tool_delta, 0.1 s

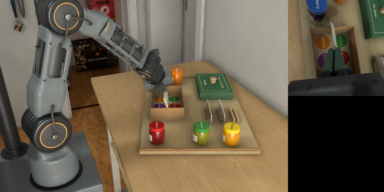R 51 517 1065, 29 73 62, 94 -34 -4, 2. Camera 613, -2 46 89, 100 4 0

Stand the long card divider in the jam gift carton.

R495499504499503500498
